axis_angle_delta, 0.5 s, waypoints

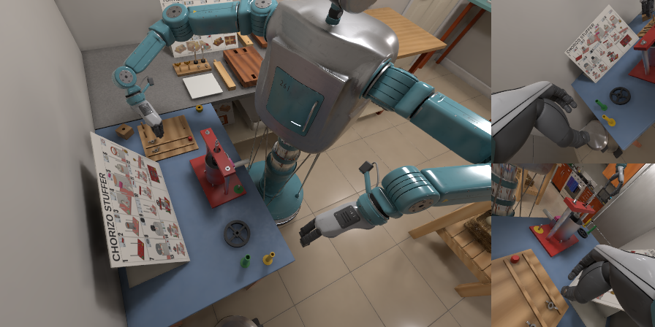R 498 -325 124, 0 1 -100, 5 100 1, 8, tips 15 30 124, 15 62 125, 6 43 74. L 449 332 302, 0 0 -100, -91 42 0, 52, tips 15 -13 124, 21 -80 125, 4 -80 125. Base. Camera 730 286 840, -45 -33 -83, -70 71 10

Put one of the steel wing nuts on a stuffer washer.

right position: 1.0 -1.6 -5.4; rotation: -0.23 -0.05 0.97 2.7; gripper: 0.6; thumb: 0.0 0.2 0.0; index: 0.0 0.0 0.0; middle: 0.0 0.0 0.0
left position: 0.0 0.0 0.0; gripper: 5.2; thumb: 0.0 0.0 0.0; index: 0.0 -0.1 0.0; middle: 0.0 -0.1 0.0
base: 0.0 0.0 0.0
